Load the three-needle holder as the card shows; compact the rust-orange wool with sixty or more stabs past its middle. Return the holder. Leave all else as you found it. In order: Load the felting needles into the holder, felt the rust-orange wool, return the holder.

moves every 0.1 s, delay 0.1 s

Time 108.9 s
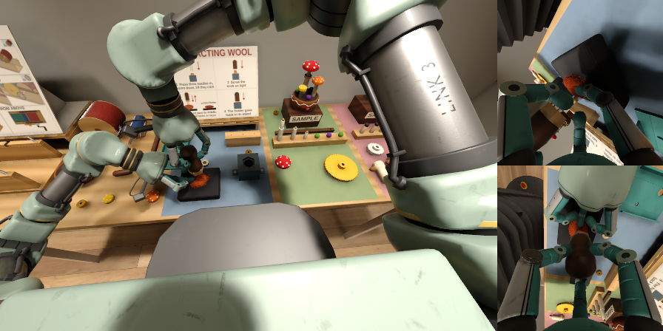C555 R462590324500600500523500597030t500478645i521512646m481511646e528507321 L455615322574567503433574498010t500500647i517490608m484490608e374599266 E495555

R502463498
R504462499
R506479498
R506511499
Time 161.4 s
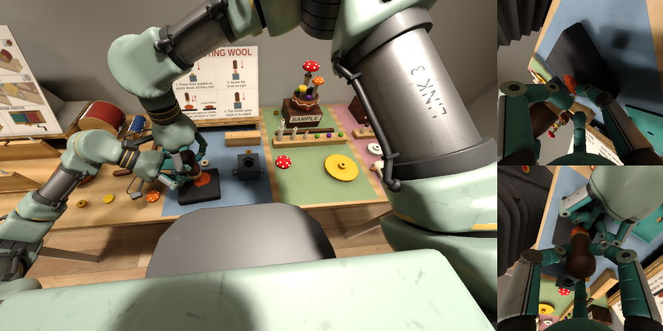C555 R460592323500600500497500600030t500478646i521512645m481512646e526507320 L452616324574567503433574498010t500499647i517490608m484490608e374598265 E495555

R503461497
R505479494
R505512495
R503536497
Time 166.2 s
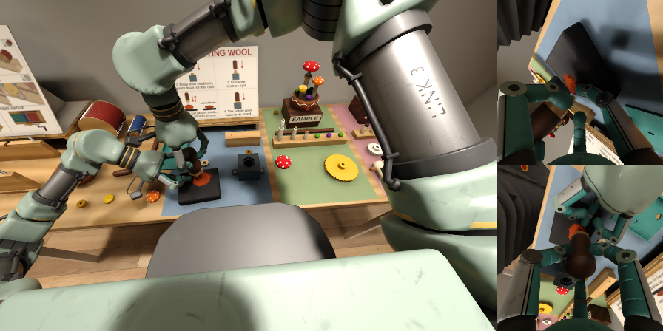C555 R461592325500600500497500600030t500478646i521512645m481511646e527507321 L452616324574567503433574498010t500500647i517490608m484490608e374598265 E495555

R501461499
hold
hold
hold
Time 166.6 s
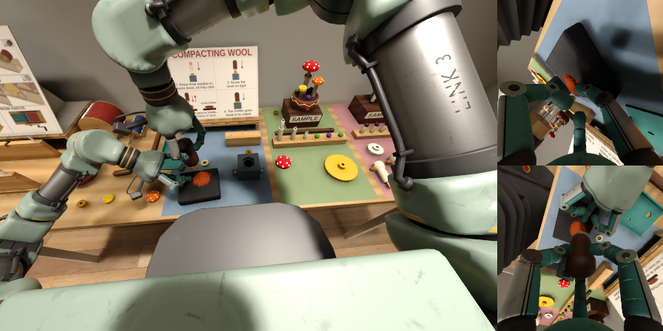C555 R461582325500600500497500600030t500478646i521512645m481511646e528502319 L452616324574567503433574498009t500500647i517490608m484490608e373598266 E495555

hold
Lt500504501
R503498500
R505498503
R506510505
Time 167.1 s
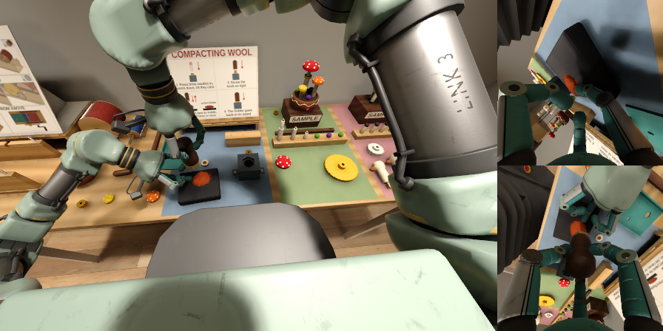C555 R461582325500600500497500600030t500478646i521512645m481511646e528502318 L452616324574567503433574498010t500500646i517490608m484490608e374598265 E495555

R504531504
R503540501
R501530500 Lt500504502
R501501499
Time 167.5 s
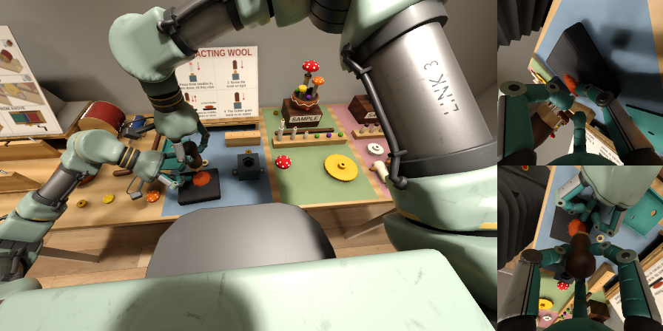C555 R462590327500600500497500600030t500478646i521512645m481511646e528506321 L452616324574567503433574498010t500500646i517490608m484490608e373598266 E495555

R501471499
R503460499
R506468500
R507495499
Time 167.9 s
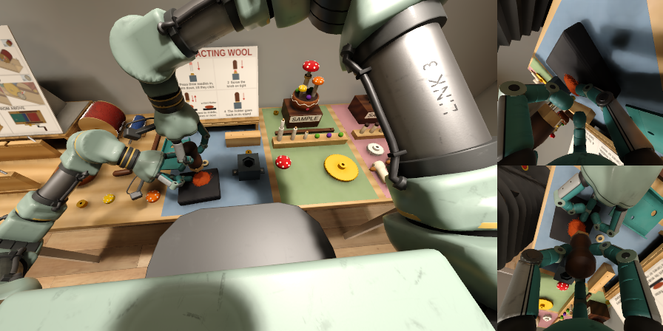C555 R462586327500600500497500600030t500478646i521512645m481511646e529504320 L452616324574567503433574498009t500500646i517490608m484490608e374598265 E495555

R506526500
R504538499
R502529499
R501501499 Lt500503502
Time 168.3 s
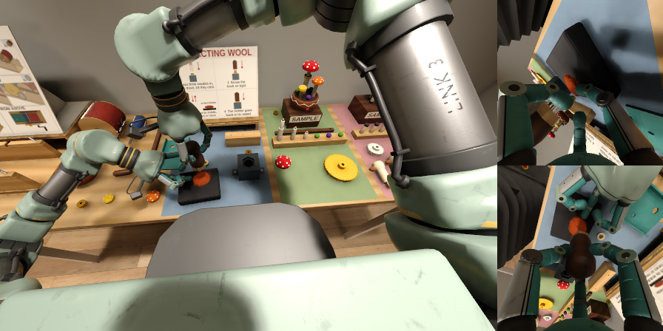C555 R464590327500600500497500600030t500478646i521512645m481511646e530506321 L452616324574567503433574498010t500500647i517490608m484490608e373598266 E495555

R501471498
R503459498
R505468496
R506495495
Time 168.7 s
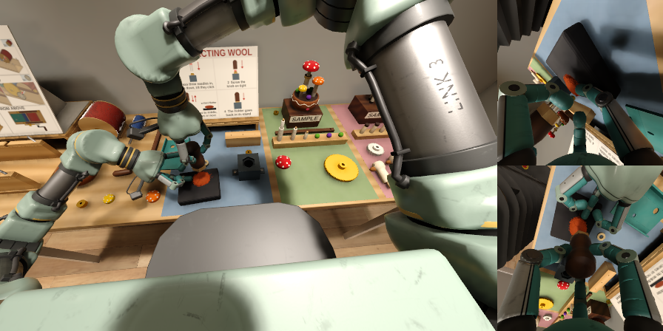C555 R464586327500600500497500600030t500478646i521512645m481511646e531504320 L452616324574567503433574498010t500500647i517490608m484490608e374598265 E495555

R505527497
R503538498
R501530498
R501501499
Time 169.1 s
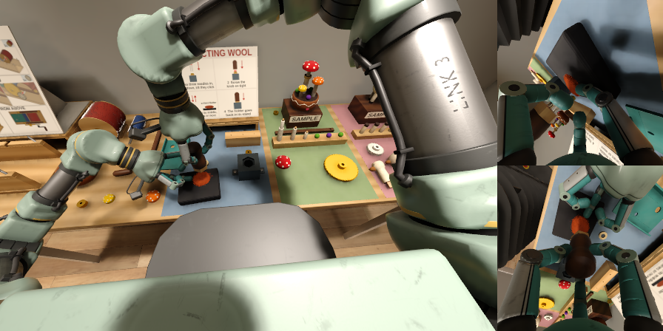C555 R465590326500600500497500600030t500478646i521512645m481511646e531505321 L452616324574567503433574498010t500500647i517490608m484490608e373598266 E495555

R501471499 Lt500504501
R502459497
R503467494
R503495493
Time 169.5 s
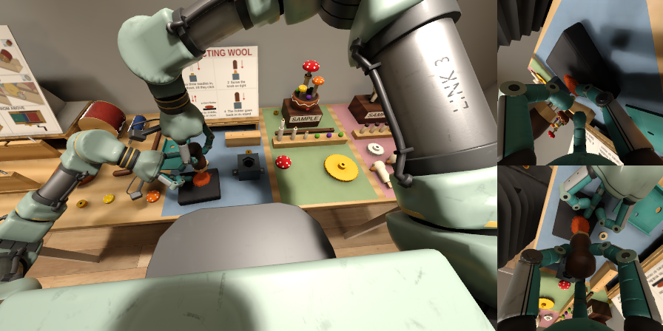C555 R465586326500600500497500600030t500478646i521512645m481511646e532503320 L452616324574567503433574498010t500500646i517490608m484490608e373598265 E495555

R502527495 Lt500504502
R501539497
R501530498
R501501499
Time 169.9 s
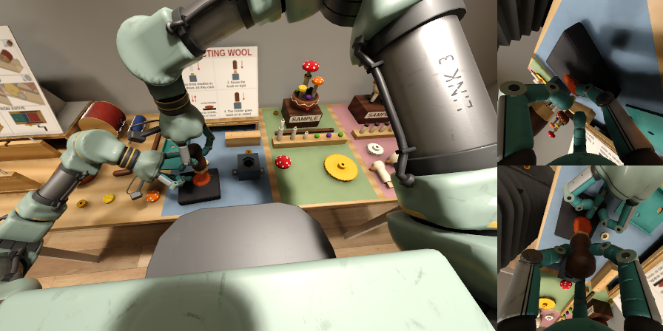C555 R466590324500600500498500600030t500478646i521512645m481511646e531504321 L452616324574567503433574498010t500500646i517490608m484490608e373598266 E495555

R501470499
R501459497
R499468494
R498495493
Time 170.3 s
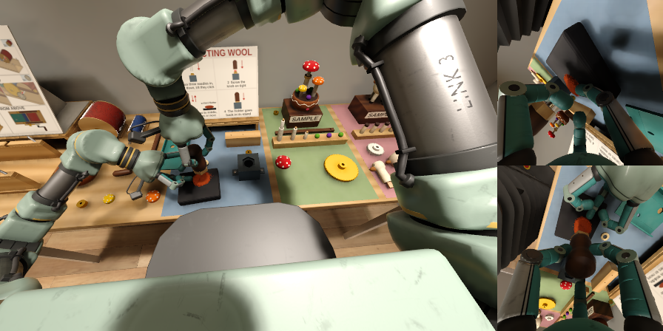C555 R466586324500600500497500600030t500478646i521512645m481511646e532502320 L452616324574567503433574498010t500500646i517490608m484490608e373598265 E495555

R499527495
R500538498
R501530499 Lt500503502
R501501499
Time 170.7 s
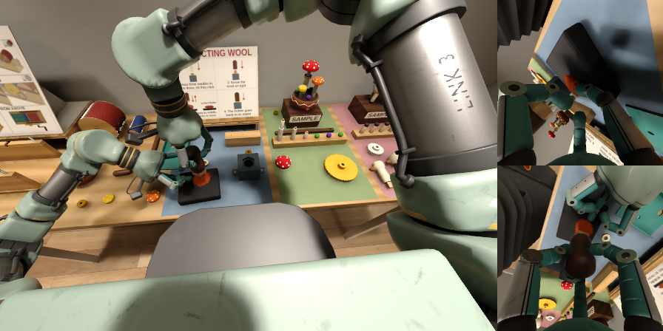C555 R465590323500600500497500600030t500478646i521512645m481511646e530504320 L452616324574567503433574498010t500500646i517490608m484490608e373598266 E495555

R501471498
R500459498
R497468497
R496495497
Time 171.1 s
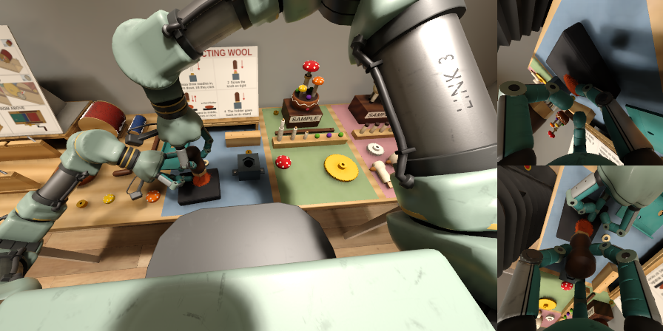C555 R465586322500600500497500600030t500478646i521512645m481511646e531502319 L452616324574567503433574498010t500500647i517490608m484490608e373598265 E495555

R497527497
R498538498
R500530498 Lt500504501
R501501499
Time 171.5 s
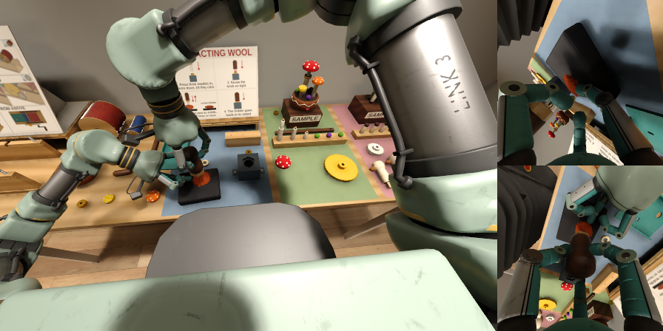C555 R463590322500600500497500600030t500478646i521512645m481511646e529504320 L452616324574567503433574498010t500500647i517490608m484490608e374598266 E495555

R502471499
R500459500
R496467500
R495495501 Lt500504502
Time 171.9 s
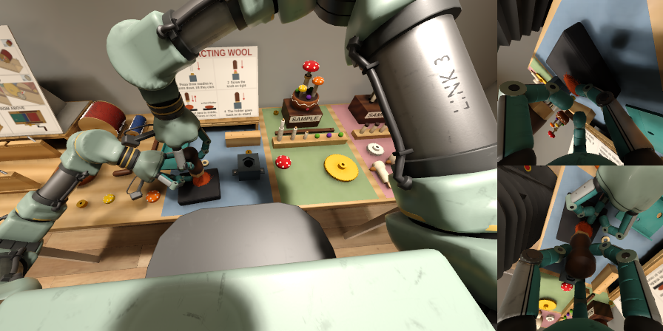C555 R463586322500600500498500600030t500478646i521512645m481511646e529502319 L452616324574567503433574498010t500500646i517490608m484490608e373598265 E495555

R496527501
R499539500
R501530499
R501501499
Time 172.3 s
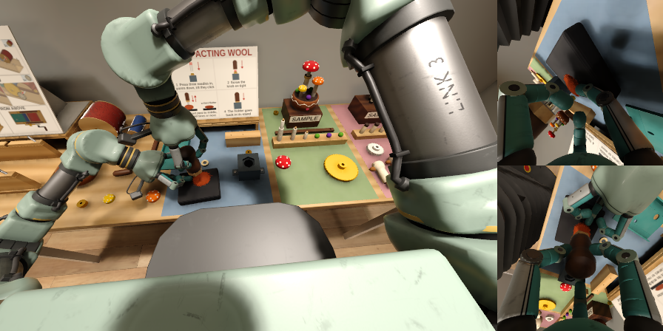C555 R462590323500600500497500600030t500478646i521512645m481511646e527505320 L452616324574567503433574498010t500500646i517490608m484490608e374598266 E495555

R501471498 Lt500504502
R500459500
R498468503 Lt500503502
R498495504
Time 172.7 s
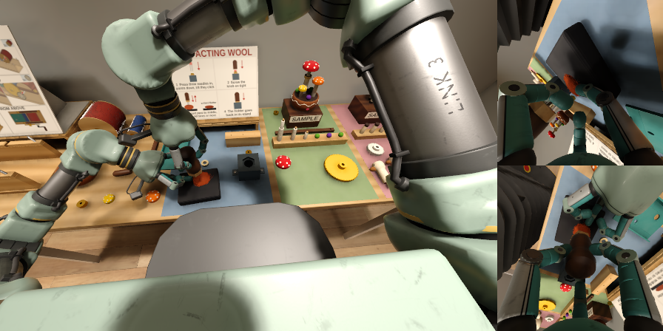C555 R462586322500600500497500600030t500478646i521512645m481511646e528502319 L452616324574567503433574498010t500500646i517490608m484490608e374598265 E495555

R498526504
R500538501
R501530500
R501502499
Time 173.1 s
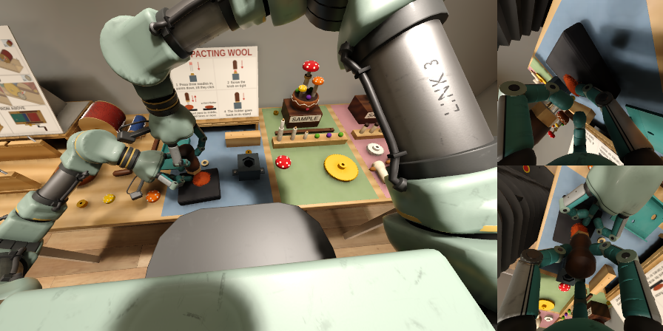C555 R461590324500600500497500600030t500478646i521512645m481511646e527505320 L452616324574567503433574498010t500500647i517490608m484490608e374598266 E495555

R501471499
R501459500
R502467504
R502495505 Lt500504501
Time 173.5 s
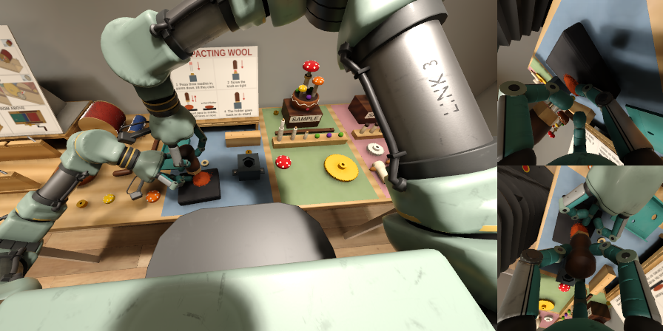C555 R461586324500600500497500600030t500478646i521512645m481511646e527503319 L452616324574567503433574498010t500500647i517490608m484490608e374598265 E495555

R502527505
R501539502
R501530499 Lt500504502
R501501498
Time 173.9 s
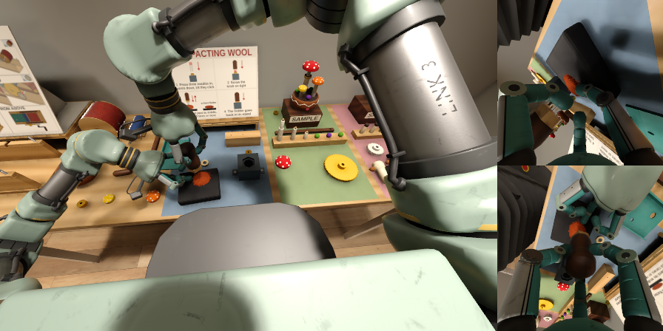C555 R461590326500600500497500600030t500478646i521512645m481511646e527506320 L452616324574567503433574498010t500499646i517490608m484490608e373598266 E495555

R502471498
R502460499
R501468499
R501483499
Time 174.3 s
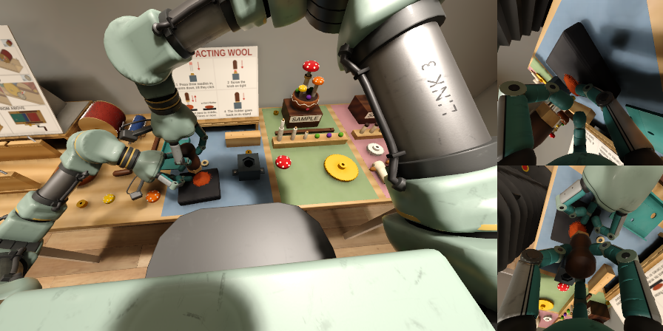C555 R461586325500600500497500600030t500478646i521512645m481511646e528504319 L452616324574567503433574498010t500500646i517490608m484490608e374598265 E495555

hold
Lt500503502
hold
R501499498
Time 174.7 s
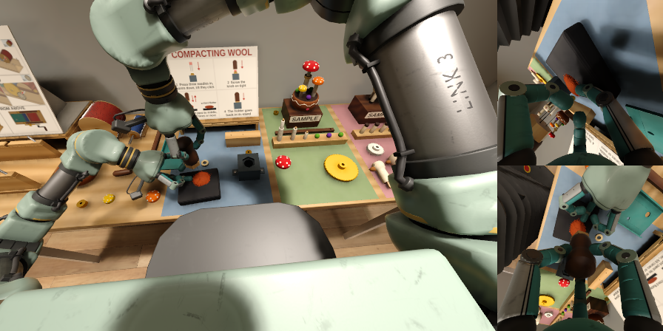C555 R461582325500600500497500600030t500478646i521512645m481511646e528502318 L452616324574567503433574498010t500500647i517490608m484490608e374598265 E495555

R500499495
R499503491
R499520491
R500537494
R501536497
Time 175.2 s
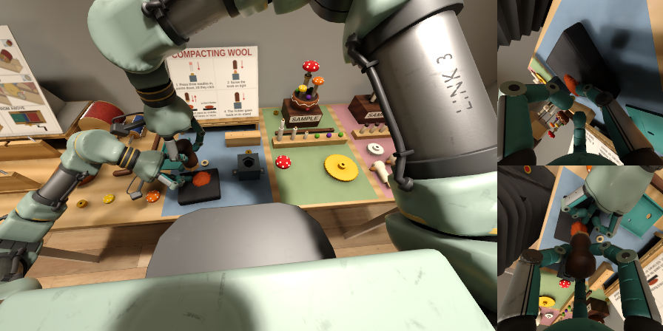C555 R460584324500600500497500600030t500478646i521512645m481511646e527502318 L452616324574567503433574498010t500500647i517490608m484490608e373598266 E495555

R501518499
R501485499
R502462499 Lt500504501
R504461496
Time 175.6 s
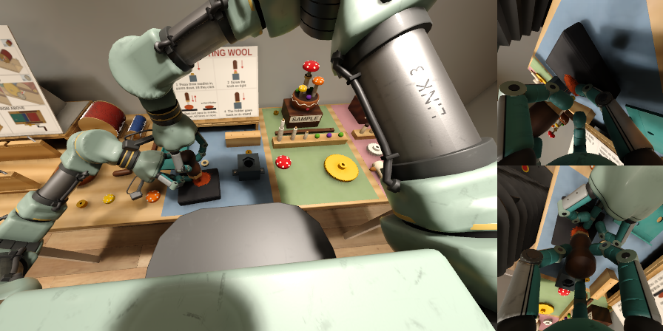C555 R460592323500600500497500600030t500478646i521512645m481511646e526506320 L452616324574567503433574498010t500500647i517490608m484490608e374598265 E495555

R506479494
R506512494 Lt500504502
R504535496
R502536498
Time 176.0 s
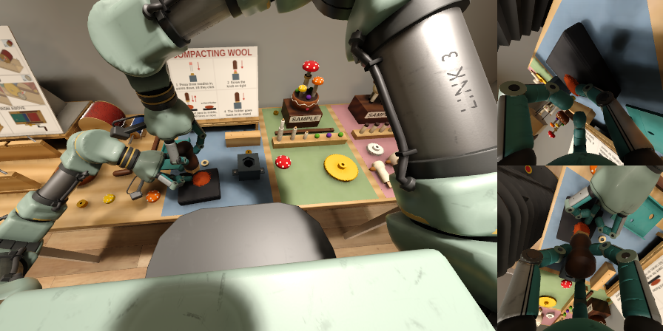C555 R461584322500600500497500600030t500478646i521512645m481511646e528501318 L452616324574567503433574498010t500500646i517490608m484490608e373598266 E495555

R501519499
R501485499
R502462499
R505461500
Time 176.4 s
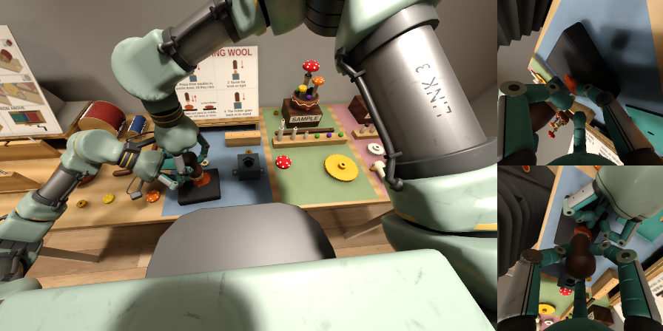C555 R462592322500600500497500600030t500478646i521512645m481511646e527505320 L452616324574567503433574498010t500500646i517490608m484490608e374598265 E495555

R507479501
R507512501
R505536500
R502536499
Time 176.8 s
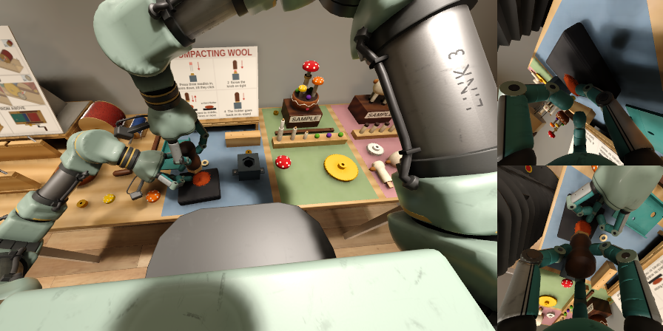C555 R463584322500600500497500600030t500478646i521512645m481511646e530501318 L452616324574567503433574498010t500500647i517490608m484490608e373598266 E495555

R501518499
R501485499
R502462499
R503461502t499525487i471481481m532484479
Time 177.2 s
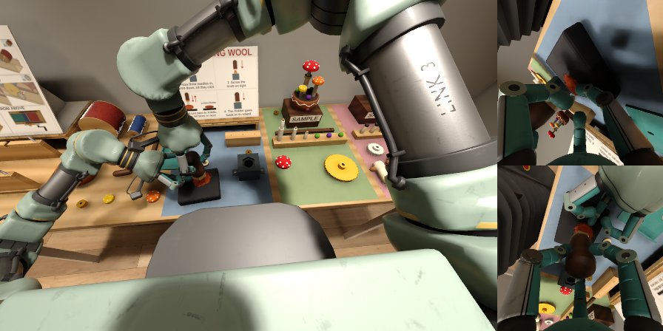C555 R464592322500600500497500600030t500478646i521512645m481511646e529505320 L452616324574567503433574498010t500500646i517490608m484490608e374598265 E495555

R504478503
R503512504 Lt500503502
R502536503
R501537500
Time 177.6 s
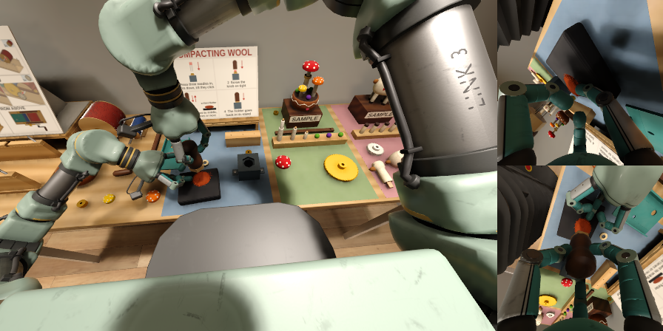C555 R464584323500600500497500600030t500478646i521512646m481512646e531501319 L452616324574567503433574498009t500500647i517490608m484490608e373598266 E495555

R501518499
R501485498
R502461499 Lt500504501
R503461501
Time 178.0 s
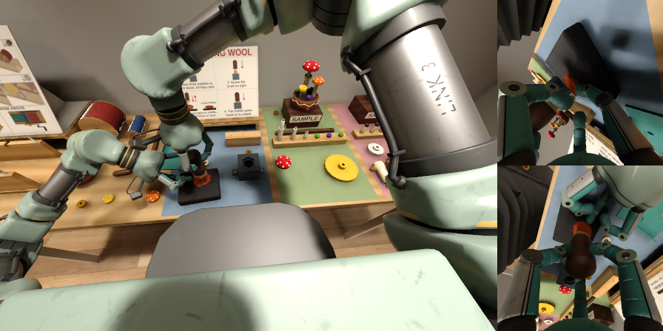C555 R464592323500600500497500600030t500478646i521512646m481512646e529505321 L452616324574567503433574498010t500500647i517490608m484490608e374598265 E495555

R504479502
R504512502 Lt500504502
R503536502
R502536500
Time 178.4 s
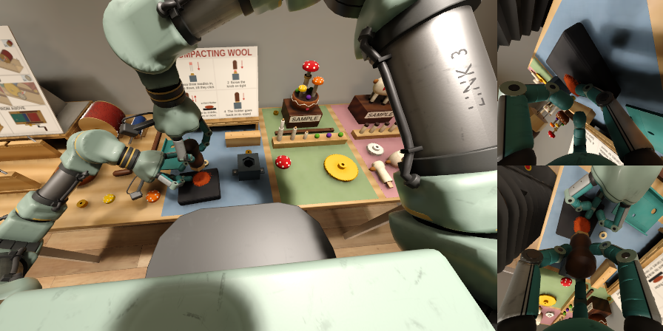C555 R465584324500600500497500600030t500478646i521512646m481512646e531501319 L452616324574567503433574498010t500500646i517490608m484490608e373598266 E495555

R501518499
R501485499
R501462499
R500461502
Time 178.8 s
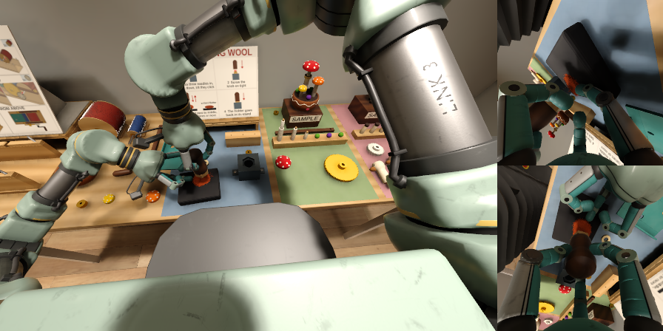C555 R465592324500600500497500600030t500478646i521512646m481512646e530505321 L452616324574567503433574498010t500500647i517490608m484490608e374598265 E495555

R500479504i470482480m531483479
R500512504
R500536503
R501536500
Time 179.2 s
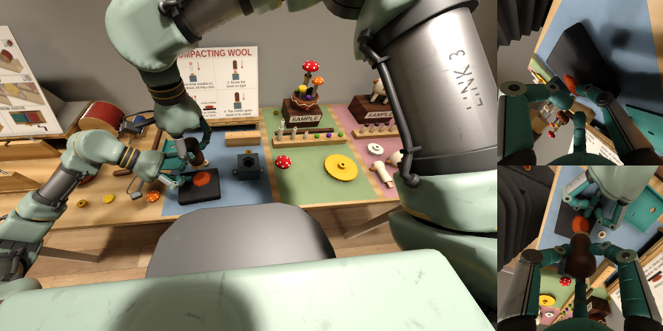C555 R465584326500600500498500600030t500478646i521512646m481512646e531502320 L452616324574567503433574498010t500500647i517490608m484490608e373598266 E495555

R501518499
R501485499
R501462499
R498462499
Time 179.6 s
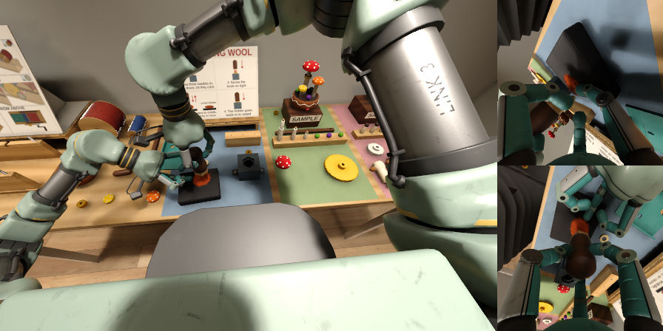C555 R465592326500600500497500600030t500478646i521512646m481512646e530506322 L452616324574567503433574498010t500500647i517490608m484490608e373598265 E495555

R496479498
R496512498
R498535499
R500536499
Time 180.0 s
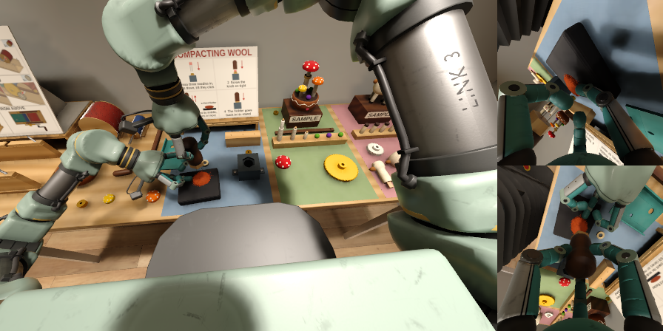C555 R463584326500600500497500600030t500478646i521512646m481512646e530502319 L452616324574567503433574498010t500500647i517490608m484490608e373598266 E495555

R501518499
R501485499
R501462499
R499462499
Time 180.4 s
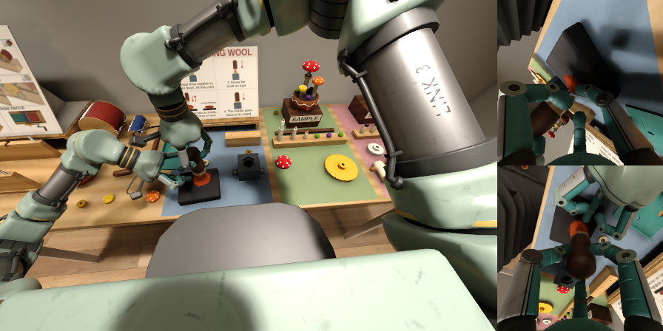C555 R463592326500600500497500600030t500478646i521512646m481512646e529506321 L452616324574567503433574498010t500500647i517490608m484490608e374598265 E495555

R498479498
R498512498
R499536499
R500536499
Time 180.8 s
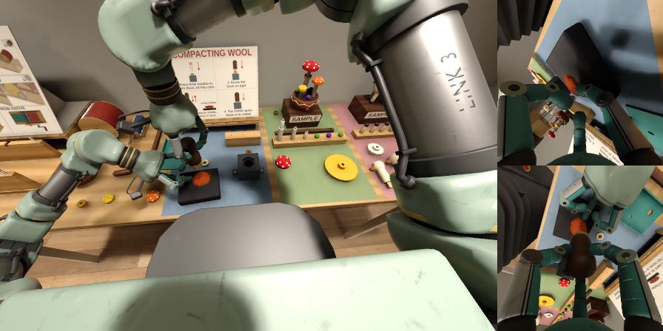C555 R462584326500600500497500600030t500478646i521512646m481512646e529502319 L452616324574567503433574498010t500500647i517490608m484490608e373598266 E495555

R501518499
R501485499
R501462498
R499461496
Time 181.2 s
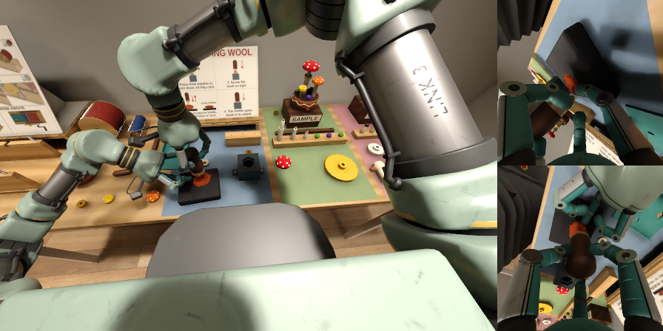C555 R462592326500600500497500600030t500478646i521512646m481512646e528507321 L452616324574567503433574498010t500500647i517490608m484490608e374598265 E495555

R497479494
R497512494
R498536497
R500536498
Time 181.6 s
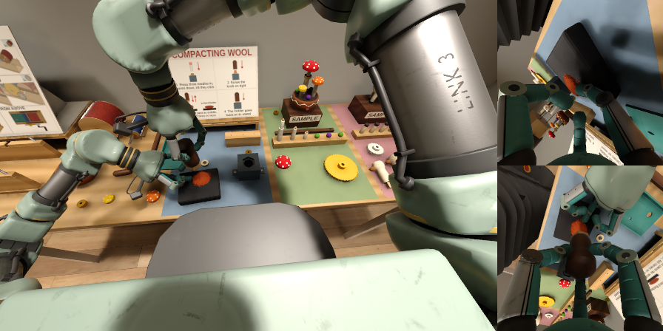C555 R461584325500600500497500600030t500478646i521512646m481512646e528502319 L452616324574567503433574498010t500500647i517490608m484490608e373598266 E495555

R501518499
R501485499
R501462499
R501461499
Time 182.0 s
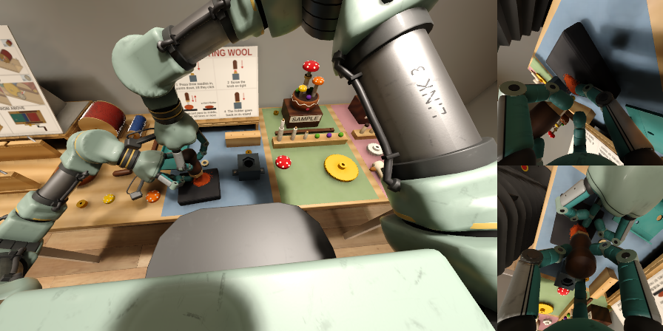C555 R461592324500600500497500600030t500478646i521512646m481512646e527506320 L452616324574567503433574498010t500500647i517490608m484490608e374598265 E495555

hold
hold
hold
hold
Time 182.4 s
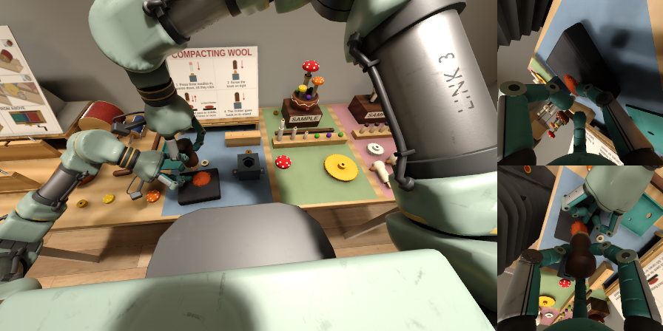C555 R461582324500600500497500600030t500478646i521512646m481512646e528502318 L452616324574567503433574498010t500500647i517490608m484490608e373598266 E495555

hold
R501493499 L501498499
R503487499 L501497499
R509477502 L501495499
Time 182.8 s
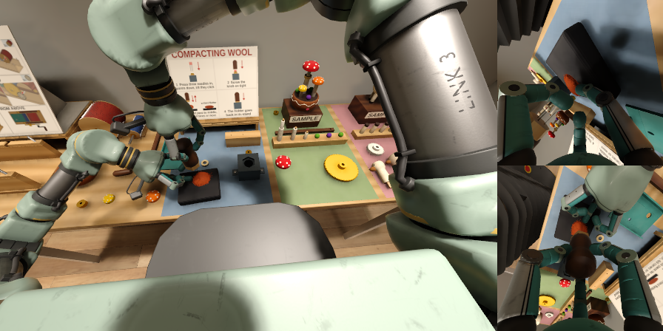C555 R461582324500600500497500600030t500478646i521512646m481512646e528501318 L452616324574567503433574498010t500500647i517490608m484490608e374598265 E495555

R518472504500501500500 L501492499
R531475508500503500500 L497488499t500502501
R543484511500505500500t500524487i469483480m530482479 L492484499t500499500
R551492514500507500500 L482476498t500497499
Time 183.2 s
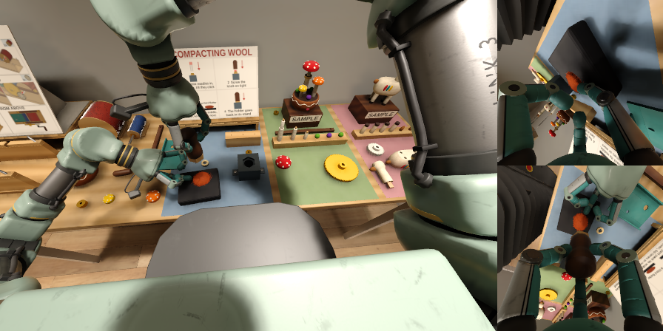C555 R467574326500600500499500600030t500478646i521512646m481512646e533497317 L452614324574567503433574498011t500503648i517490608m484490608e373597266 E495555

R554497515500507500500 L473468498e487480496
R554498515500507500500 L466462498
R553499515500507500500 L464461498
R553501515500507500500 L469468498
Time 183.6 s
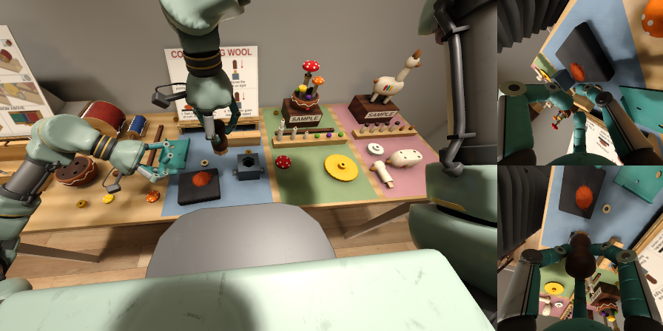C555 R484573331500600500507500600030t500478645i520513646m480511646e549495318 L443604323574567503433574498010t500500647i517490608m484490608e369591264 E495555

R551506514500507499500 L477476498
R541519511i471481480m531483479 L488486498
R528533507
R514543503500501500500
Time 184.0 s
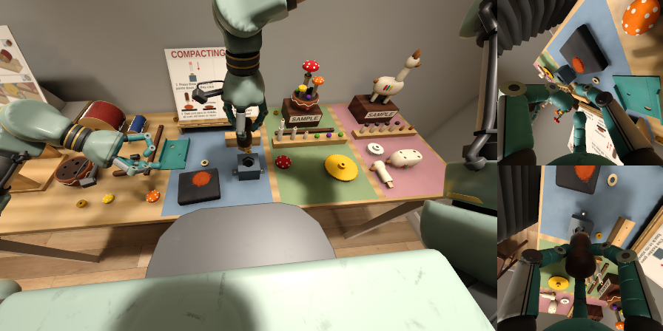C555 R499577336500600500514500599030t500478645i520512646m480511646e564496318 L435596323574567503433574498010t500500647i517490608m484490608e365584262 E495555

R506544500
R502536499
R501525498
R501513499 L501498498
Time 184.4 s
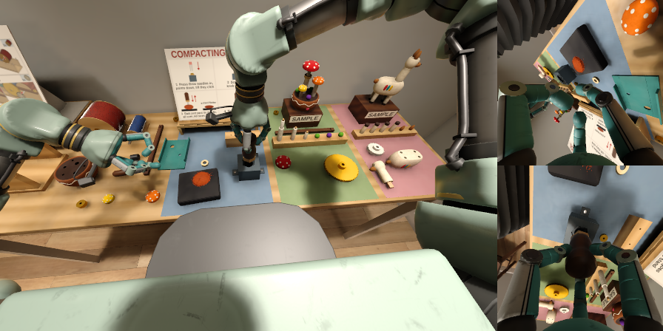C555 R502591336500600500515500599030t500478645i521512646m481511646e566503323 L435596323574567503433574498010t500500647i517490608m484490608e365584262 E495555

R501505499
hold
hold
hold
R500500498
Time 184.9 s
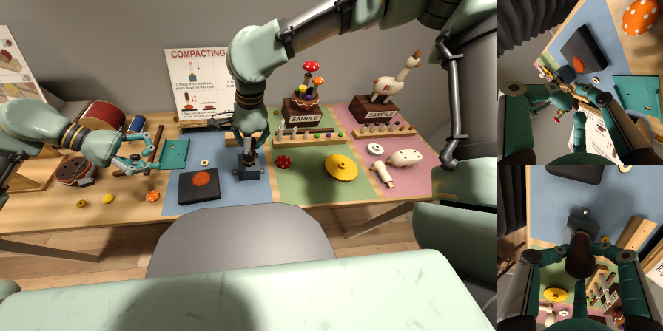C555 R502593336500600500515500599030t500478645i521512646m481511646e565505324 L435596323574567503433574498010t500500647i517490608m484490608e365584262 E495555

R499502497
R499504497
R500504498
R501505499
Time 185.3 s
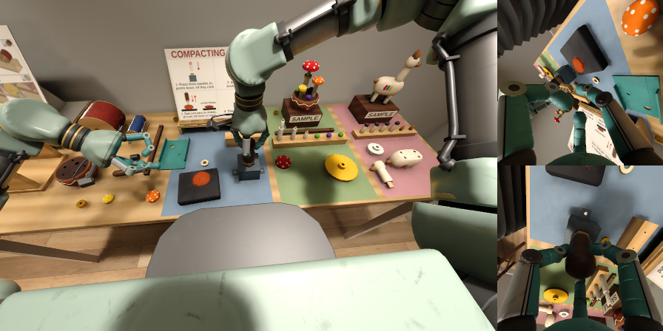C555 R501594336500600500514500599030t500478645i521512646m481511646e565506324 L435596323574567503433574498010t500500647i517490608m484490608e365584262 E495555

R501505499
R501506499
R501506499
R501505499
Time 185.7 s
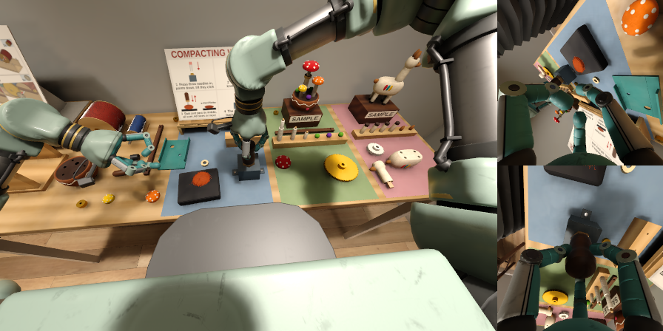C555 R501596336500600500514500599030t500478645i521512646m481511646e564507325 L435596323574567503433574498010t500500647i517490608m484490608e365584262 E495555

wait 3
Rt500513495i484490492m517491492
Rt500499500i499500500m501500500
Rt500498500i501500500m499501500
Rt500498500i502501500m498501500
